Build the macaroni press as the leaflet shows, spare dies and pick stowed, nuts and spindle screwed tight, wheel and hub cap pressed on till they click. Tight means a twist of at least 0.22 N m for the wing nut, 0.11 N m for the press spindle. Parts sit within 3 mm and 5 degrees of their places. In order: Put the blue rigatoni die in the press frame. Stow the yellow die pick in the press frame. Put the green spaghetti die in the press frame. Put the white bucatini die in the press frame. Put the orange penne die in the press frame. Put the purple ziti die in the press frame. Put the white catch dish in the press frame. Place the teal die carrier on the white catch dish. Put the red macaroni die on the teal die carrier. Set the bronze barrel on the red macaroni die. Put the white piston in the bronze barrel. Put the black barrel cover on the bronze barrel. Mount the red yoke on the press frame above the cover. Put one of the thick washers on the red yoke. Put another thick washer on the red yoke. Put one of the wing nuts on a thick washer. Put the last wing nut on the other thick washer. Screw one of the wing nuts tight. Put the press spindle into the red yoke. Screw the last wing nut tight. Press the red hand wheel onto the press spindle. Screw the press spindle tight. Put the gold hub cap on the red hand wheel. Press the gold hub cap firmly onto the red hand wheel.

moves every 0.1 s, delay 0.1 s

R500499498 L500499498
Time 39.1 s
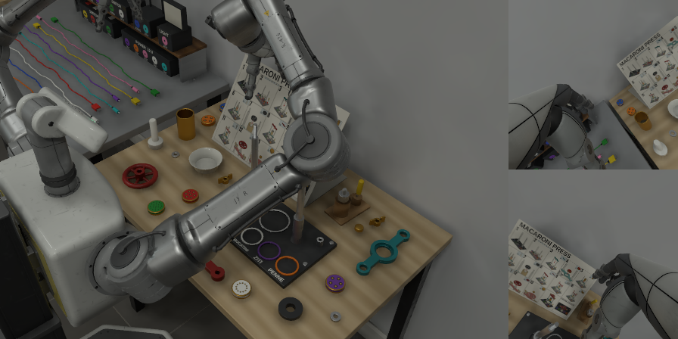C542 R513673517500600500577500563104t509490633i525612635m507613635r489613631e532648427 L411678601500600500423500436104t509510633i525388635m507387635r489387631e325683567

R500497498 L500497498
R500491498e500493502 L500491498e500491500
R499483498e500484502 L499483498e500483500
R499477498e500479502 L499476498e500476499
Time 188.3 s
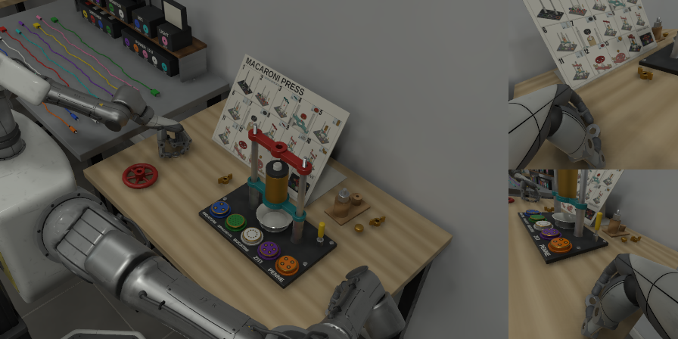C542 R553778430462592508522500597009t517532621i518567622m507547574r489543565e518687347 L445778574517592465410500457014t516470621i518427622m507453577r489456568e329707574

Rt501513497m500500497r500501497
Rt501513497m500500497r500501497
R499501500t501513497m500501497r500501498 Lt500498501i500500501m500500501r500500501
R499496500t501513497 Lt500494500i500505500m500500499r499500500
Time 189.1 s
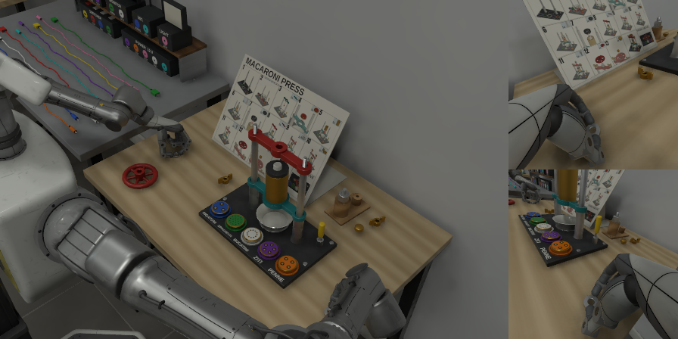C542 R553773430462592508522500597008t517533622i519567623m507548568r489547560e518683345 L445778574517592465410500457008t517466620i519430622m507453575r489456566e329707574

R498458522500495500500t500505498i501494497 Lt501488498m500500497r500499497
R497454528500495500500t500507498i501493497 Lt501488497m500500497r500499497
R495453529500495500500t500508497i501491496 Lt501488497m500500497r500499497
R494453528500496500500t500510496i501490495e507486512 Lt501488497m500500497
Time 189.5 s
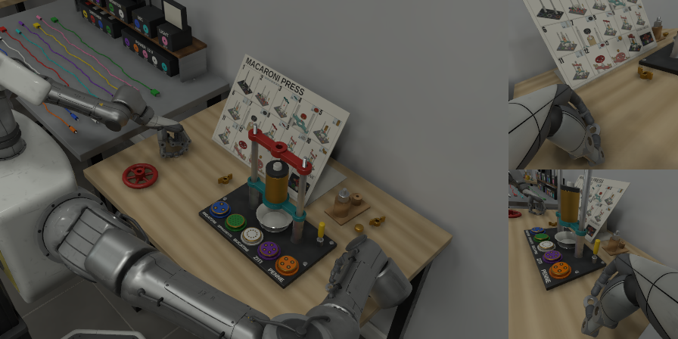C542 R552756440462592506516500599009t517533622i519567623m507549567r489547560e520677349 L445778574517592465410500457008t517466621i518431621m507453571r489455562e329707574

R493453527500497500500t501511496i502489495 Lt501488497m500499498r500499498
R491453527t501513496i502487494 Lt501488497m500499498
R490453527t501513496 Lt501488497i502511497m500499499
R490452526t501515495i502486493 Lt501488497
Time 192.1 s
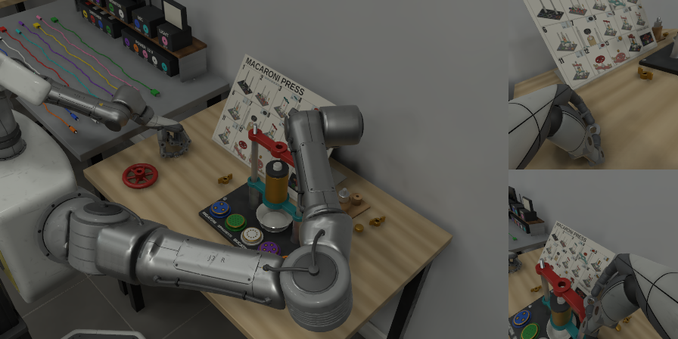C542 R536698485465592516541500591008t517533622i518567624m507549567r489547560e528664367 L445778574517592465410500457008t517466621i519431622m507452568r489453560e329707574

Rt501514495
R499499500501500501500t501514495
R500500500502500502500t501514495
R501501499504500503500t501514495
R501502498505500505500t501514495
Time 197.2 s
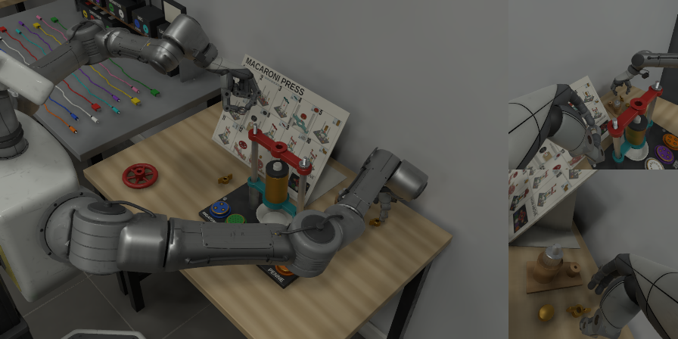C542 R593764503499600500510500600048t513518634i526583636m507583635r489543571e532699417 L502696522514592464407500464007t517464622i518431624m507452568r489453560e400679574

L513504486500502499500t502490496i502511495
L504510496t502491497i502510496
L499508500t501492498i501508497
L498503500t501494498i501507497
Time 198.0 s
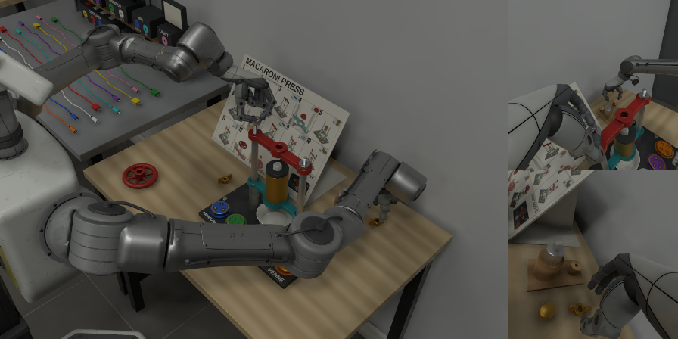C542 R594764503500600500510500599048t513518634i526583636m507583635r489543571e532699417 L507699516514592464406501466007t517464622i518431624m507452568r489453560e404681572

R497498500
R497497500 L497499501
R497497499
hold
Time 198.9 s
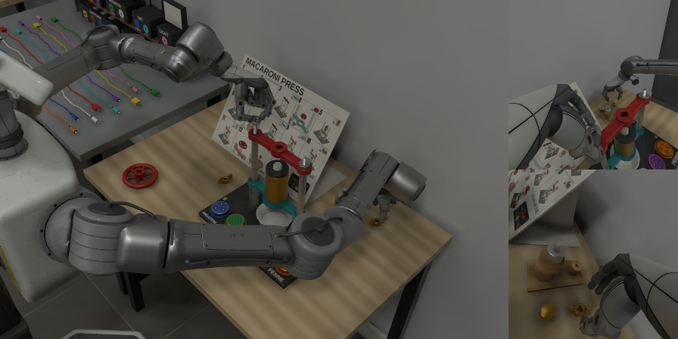C542 R593766503500600500511500599045t513520634i526581636m507581635r489543571e531700417 L507699516514591461406501466007t517464622i518431624m507452568r489453560e403683573

R498520500t501504500i500495500m500495500 L497503501492500498500
R497517500t501504500i500495500m500495500 L497509501494500498500
R498509499i500495500m500495500 L498513500
R498503499t501504500i500494500m500495500 L498515500e497510500
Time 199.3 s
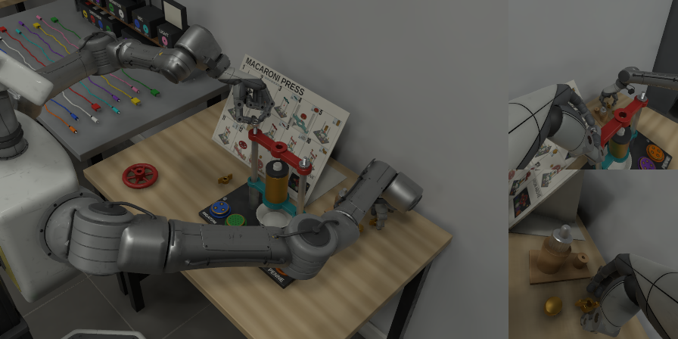C542 R593774503500600500511500599033t514525634i526574636m507575635r489543571e530704420 L506702517517587453406500466007t517464622i518431624m507452568r489453560e400689574

Rt501504500i500494500m500495500 L498514499e497508500
Rt501504500i500494500m500495500 L498509500
Rt501504500i500494500m500495500
Rt501504500i500494500m500495500
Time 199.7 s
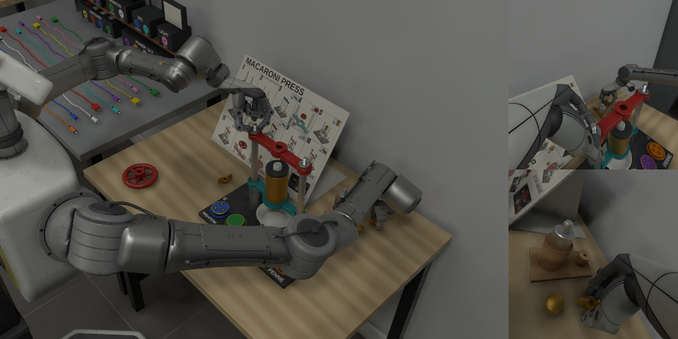C542 R593774503500600500511500599022t515529634i526567636m507568635r489543571e530704420 L506707517517587453406500466007t517464622i518431624m507452568r489453560e399691574

Rt501504500i500494500m500495500
Rt501504500i500494500m500495500
Rt500501500i500498499m500499500
Rt501508498i499495498m500497498r500500499
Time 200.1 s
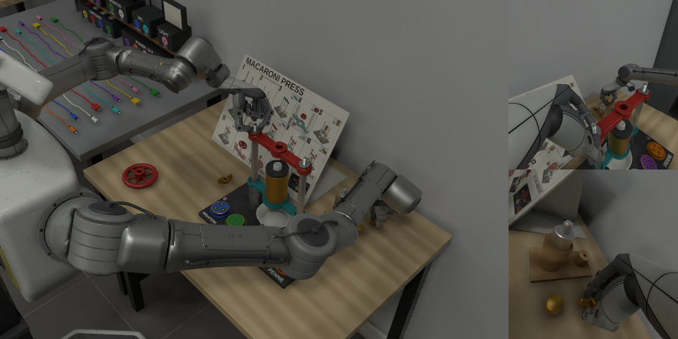C542 R593774503500600500511500599015t515532635i526562636m507564636r489543571e530704420 L506707517517587453406500466007t517464622i518431624m507452568r489453560e399691574

Rt502517495i498493497m500493496r500500497
Rt502522492i497490496m499490495
Rt502521493r500500497
Rt502520494i498488496m499490496r500500497
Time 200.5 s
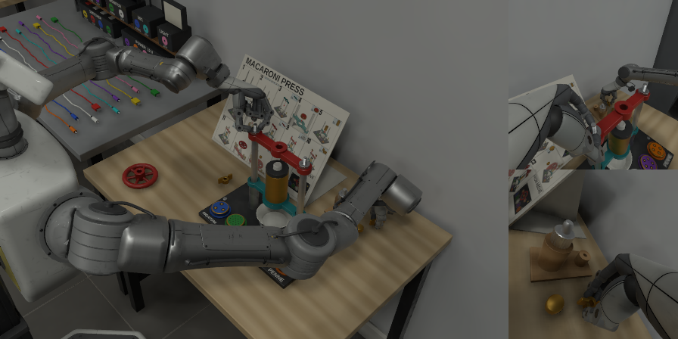C542 R593774503500600500511500599012t516534634i525562636m506563635r489543569e530704420 L506707517517587453406500466007t517464622i518431624m507452568r489453560e399691574

Rt501520494r500500497
Rt501520494r500500497
Rt501520493r500501497 Lt500497500i500501503m500501504
Rt501521493r500501497 Lt497511510i498486511m499502523r500501502
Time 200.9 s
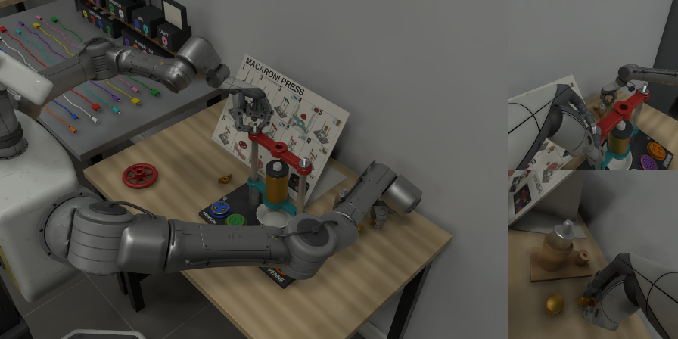C542 R593774503500600500511500599011t516534634i526560636m506563635r489544565e530704420 L506707516517587453406500466007t517464622i518431624m507452568r489453560e399691574

Rt501521493i497490496r500501497 Lt494531513i503468512m498484552r500502505
Rt501520493 Lt493541509i505464507m500447560r500501506
Rt501520493r500501498 Lt495533501i505475500m499436541r500501506
Rt501520493 Lt497519497i505489499m501449517r500501506
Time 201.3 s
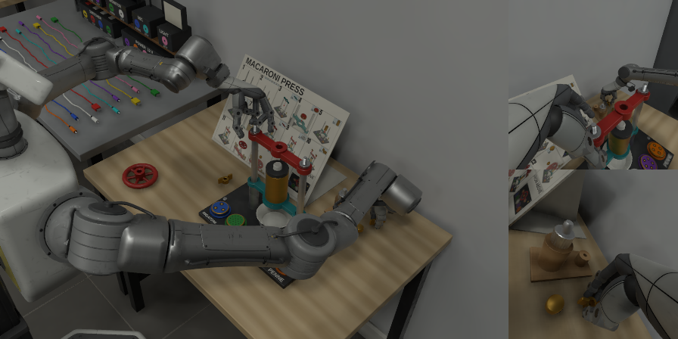C542 R593774503500600500511500599011t516534634i526561636m506563635r489545561e530704420 L506706517517587453406501466070t510498636i521396636m505427627r489455565e399691574

Rt501520493r500502499 Lm501477501r500501505
Rt501520493 Li503498499m501493499
R497497500t501520493 L498497500t500497501i501502500m501502500
R497489500t501520493 L498490500t501493501i501505500m501507500
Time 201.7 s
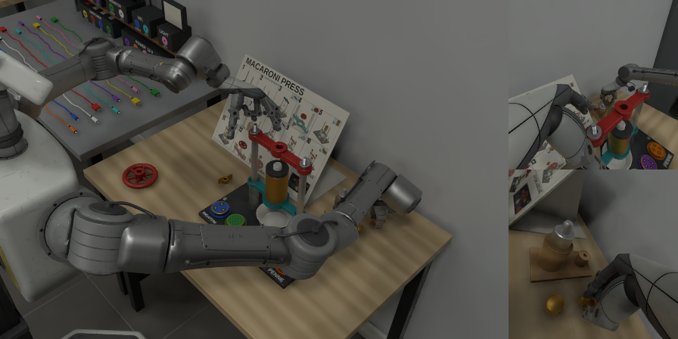C542 R593774503500600500511500599011t516534634i526561636m506563635r489547560e530704420 L506707516517587453406500466104t509510633i525390635m506388635r489456571e399691574

R497479499t501520493 L498482500t502490500i500508500m500510500
R490468497500501500500t500520493i498489495 L498476501t502489500i500510500m500511500
R481460495500502500500t500520493 L497474504501502500500t502491500i500510500m500511500
R474455493500502500500t500520493e508477464 L493478512502507501500t501491500i500510500m500511500
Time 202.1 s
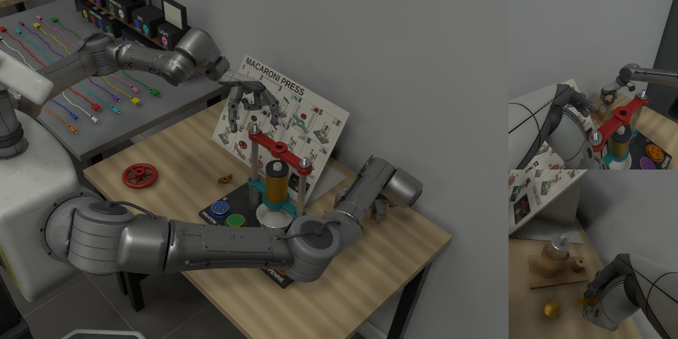C542 R591765502500600500512500599011t516534634i526561635m506563635r489547560e532699410 L506699517517587453406500467082t511498634i525400635m507400635r489456571e400685574

R469453493500502500500t500520493i497489496 L490486522504512501500t502490500i500511500m500510500
R468451494500503500500t500520493m500490495 L488496529506515501500t502490500i500511500m500510500
R469451494500504501500t500520493 L488505530508516501500t502491500i500505500m500505500
R470451494500504501500t500520493 L488514527509516501500t501497500i500504500m500505500
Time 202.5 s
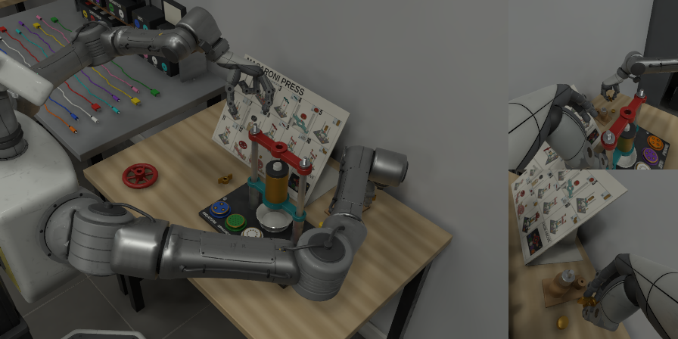C542 R578745500501600500516500599011t516535634i526561635m506563635r489547560e535688395 L502695527507590458401500484056t513486634i525414635m507413635r489456571e394680577

R471450493500504501500t500520493 L489521523509516501500t500497500
R472449493500505501500t500520493 L489528520509516500500t500499500i500502500m500502500
R472450494500505501500t500520493 L489532516509516499500t500491499i500505499m500504499r500500498
R471450494500505501500t500520493e499476492 L490536513509516499500t500499500i500501500m500500501r500501500
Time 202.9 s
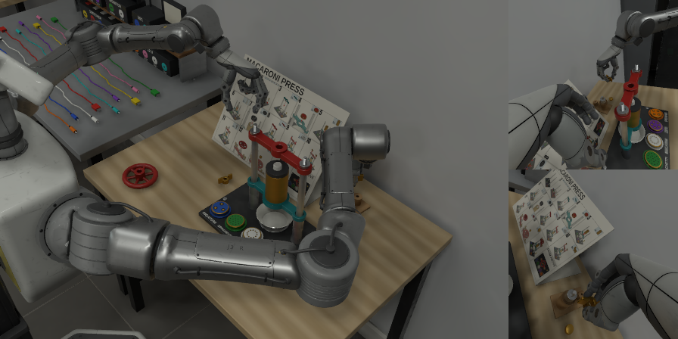C542 R567724497501600500523500597011t516534634i526561635m506563635r489547560e534678387 L498706537498595469400500509050t513482634i525416635m507417635r489456571e391684578

R470450493500506501500t500520493e498474491 L490539511509516499500m500499500
R468451491500506501500t499520493e497474491 L490540508508516498500r500500501
R466454489500507501500t499520493 L490540505508517497500i500499500
R463458487500507501500t499520493 L490540503507517497500
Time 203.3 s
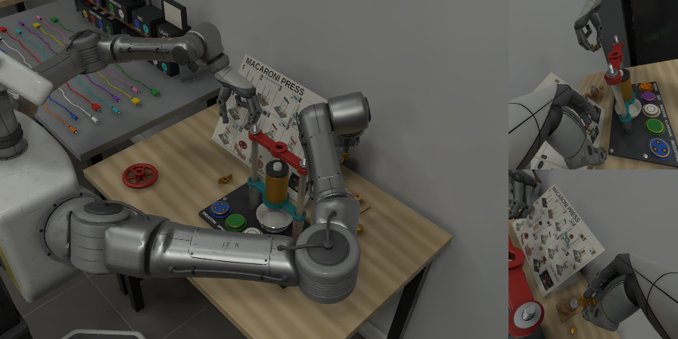C542 R554703493501600500532499595011t516534634i526561635m506563635r489547560e533667381 L494723542494598483406500533048t513481634i525417635m507417635r489457571e388692578

R461465485499507500500t499520493 L490539502506517497500
R464481484499505500500t499520493 L490539501506517497500e498516497
R470497486500504501500t499520493 L490539501505518497500
R482508491t499520493 L490538501504518497500
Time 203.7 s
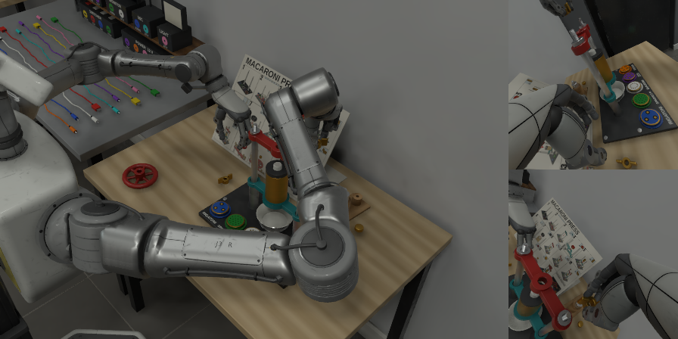C542 R539692487501600500540499592011t516534634i526561635m506563635r489547560e530661375 L490741543496600493417500556049t513482634i526417635m507416635r489456571e386699577

R493512497t499520493 L490538500504517497500
R498508500t499520493 L491537500504516497500
R499503500t499520493 L491534500503514497500
Rt499520493 L494526500501509498500
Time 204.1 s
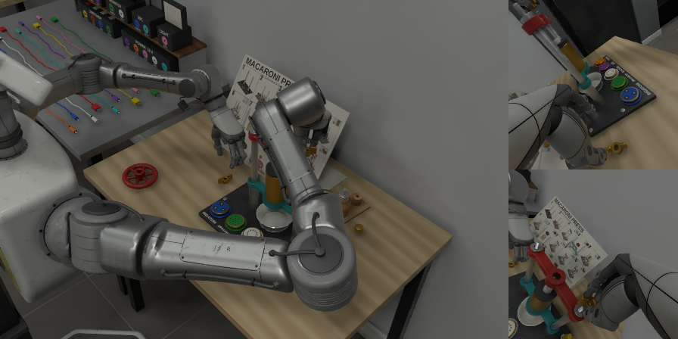C542 R536697486500600500541500591011t516534634i526561635m506563635r489547560e530663374 L487757544499600499434500575049t513482634i526417635m507416635r489456571e385707575

Rt498520493 L496518500
Rt498520493 L499508500
Rt498520493 L499502500
Rt498520493
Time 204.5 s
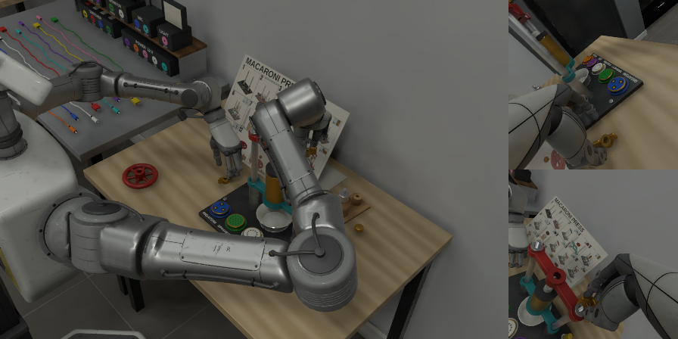C542 R536697486500600500541500591011t516534634i526561635m506563635r489547560e530663374 L486764544500600499438501579049t513482634i526417635m507416635r489456571e385710574

Rt498520493
Rt498520493
Rt498520493
Rt498520493 L499499499
R499499500t498520493 L500499499
Rt498520493
Rt498520493
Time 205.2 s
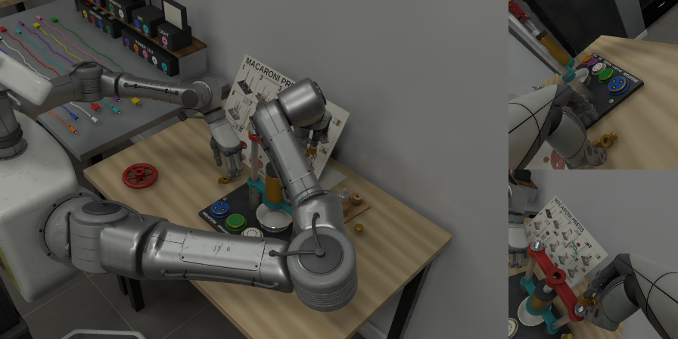C542 R536697486500600500541500591011t516534634i526561635m506563635r489547560e530663374 L486764544500600500438500578049t513482634i526417635m507416635r489456571e386710574

Rt498520493
Rt497520493
R498501499t497520493 L498502500t501496500i500503500m500503500
R498504499501500499500t497520493 L498508500501499500500t501495500i500505500m500505500
R498507499501500498500t497520493 L498515500i500505500
R498509500t497520493 L499520500500499500500t501496500i500505500m500505500
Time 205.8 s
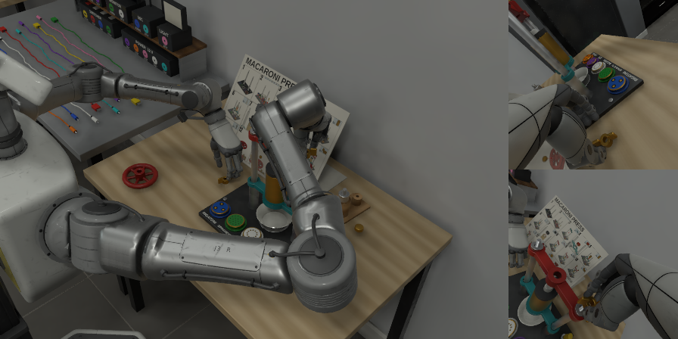C542 R536698486501600501541499591011t516534634i526561635m506563635r489547560e530664374 L486767544500600500437500578042t514478634i526421635m507420635r489456571e385712573

R498509500t497520493 L499519500t501496500i500505500m500504500
R498508500t497520493 L499514500i500505500m500504500
Rt497520493 L498507500t501497500i500505500m500504500
R499500499t497520493 Lt501497500i500505500m500504500
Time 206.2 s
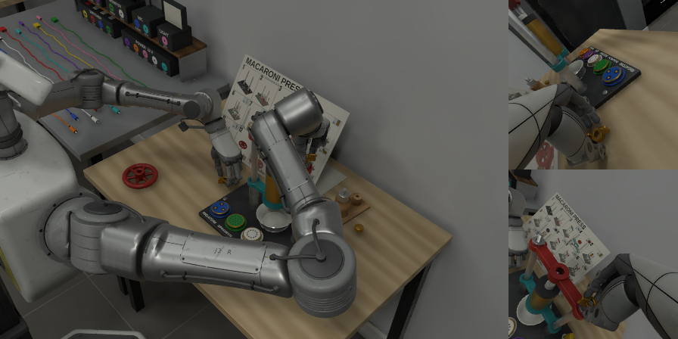C542 R536702486502600501541498591011t516534634i526561635m506563635r489547560e530665373 L486774544500600500437500578032t515474634i526427635m507425635r489456571e385715572

Rt497520493 L499500500t501496500i500505500m500504500
Rt497520493 Li500505500m500504500
Rt496520493 Lt501496500i500505500m500504500
Rt496520493 Lt501496500i500505500m500505500
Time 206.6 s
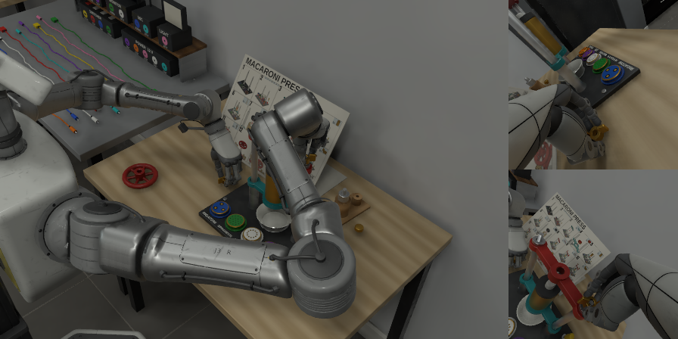C542 R536702486502600501541498591011t516535634i526561635m506563635r489547560e530665373 L485774544500600500437500577023t515471634i526432636m507430635r489456571e385715572

Rt496519493 Lt501496500i500506500m500505500
Rt496519493 Lt501496500i500506500m500505500
Rt496519493m501490495 Lt500501500i500507499m500505500
Rt496519493 Lt500495499i499503499m500502499
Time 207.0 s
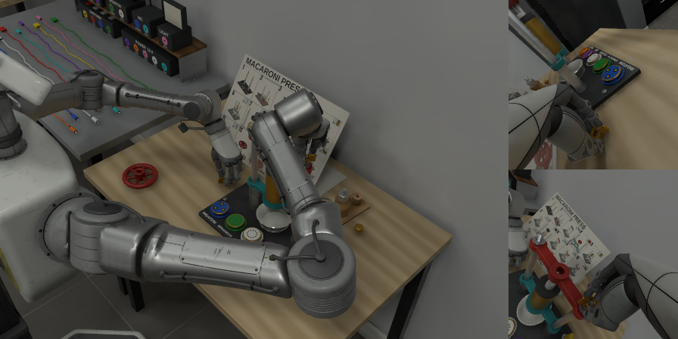C542 R536702486502600501541498591011t516534634i526561635m506563635r489547560e530665373 L486774544500600500437500577016t515468634i526437636m507435636r489456571e385715572

Rt496520493 Lt501486496i498505497m500504497r500500497
Rt496520493m499490496 Lt502477493i498507497m500506496
R498500500t496520493 Lt502477492i498509496m499508496r500500497
Rt496520494 Lt502479493i498510496m499509496r500500497
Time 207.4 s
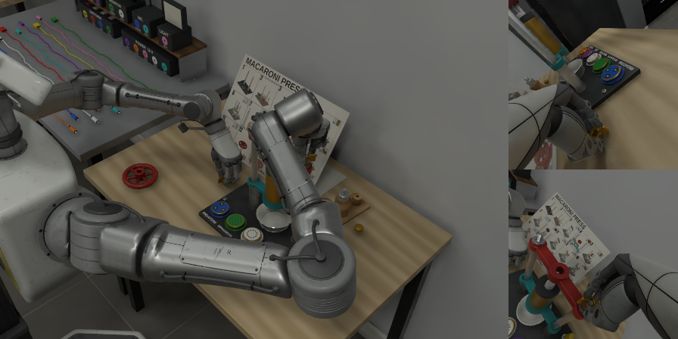C542 R536702486502600501541498591012t516534634i526561635m507563635r489547560e530665373 L486774544500600500437500578013t516466634i526438635m507436635r489456568e385715572

Rt496520493 Lt502480493i498511496r500500497
Rt498510497i499494498m500495498 Lt501486496i499508498m500507498r500500497
Rt500500499i500499500m500499500 Lt501483495i498509497m500508497r500499497
Rt500499500i500501500m500501500 Lt501481494i498510497r500499497
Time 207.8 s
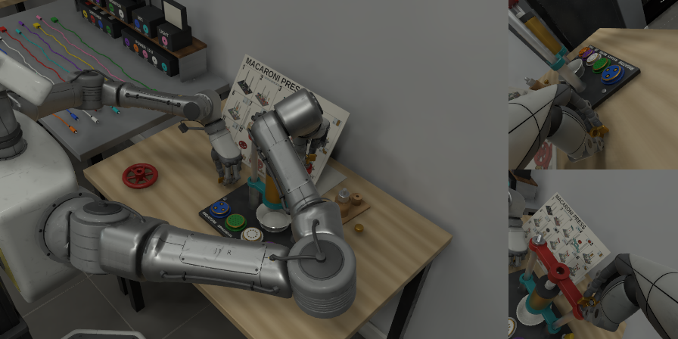C542 R536702486502600501541498591012t516534634i527561636m507563635r489547560e530665373 L486774544500600500437500578013t516466634i526438635m506436635r489456565e385715572

Lt502479493i498510496m500509496r500499497
R498499499t500499500i499501500m500501500 Lt501479493
Ri500501500m500501500 Lt501479493r500499498
Rt499496500i500505500m500505500 Lt501479493
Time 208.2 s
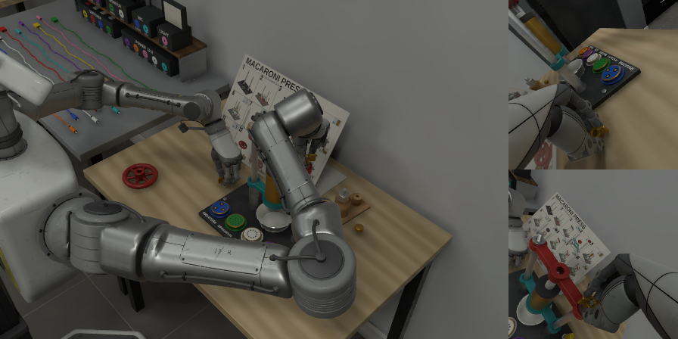C542 R536702486502600501541498591016t516532634i526563636m507565636r489547560e530665373 L486774544500600500437500578013t516466634i526439635m507436635r489455561e385715572

R499499500t499493500i500513499m500511499r500498505 Lt501479493r500498499
Rt498490500i499516499m500515499 Lt501479493
Rt498489501i499514500m500512500r500499506 Lt501479493
Rt498490500i499509500m500508500r500499506 Lt501479493
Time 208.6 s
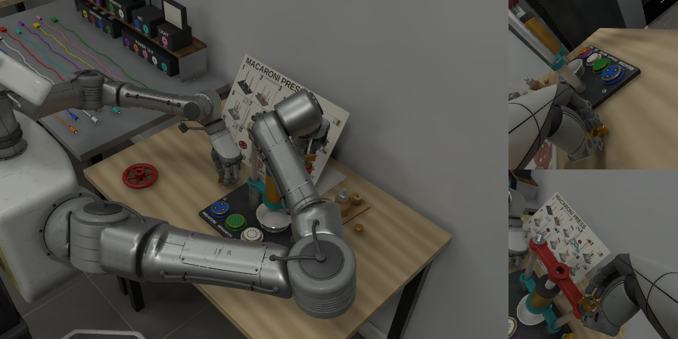C542 R536702486502600501541498591038t514524634i526577635m507578635r489545565e530665373 L486774544500600500437500578013t516466634i526439635m507436635r489453560e385715572

Rt499495500r500499505 Lt501479493
Ri500502500m500502500r500499504 Lt501479493
Rt500501500 Lt501479493
Lt501479493
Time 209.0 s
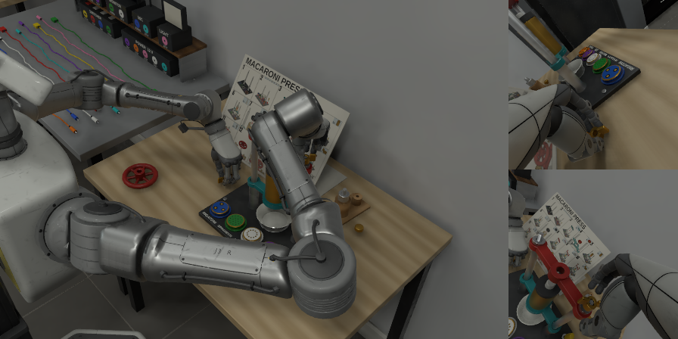C542 R536702486502600501541498591050t513517634i525584635m507584635r489544571e530665373 L486774544500600500437500578013t516466634i526438635m507436635r489453560e385715572

Lt501479493
R495496507 Lt501479493
R488493520 Lt501479493
R489493528 Lt501479493i498509497
R499496529 Lt501482494i498508497m499508496
